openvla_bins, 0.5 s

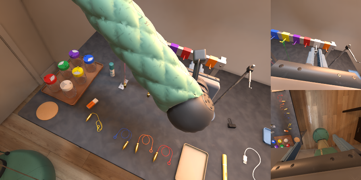R -305 152 56, -6 54 84, -29 79 -54, 110. L 181 -69 469, 36 -52 77, 91 36 -18, 12. Camera 714, 5 -54 -84

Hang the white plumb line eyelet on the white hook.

127 128 128 128 128 128 255 129 128 127 128 128 128 0
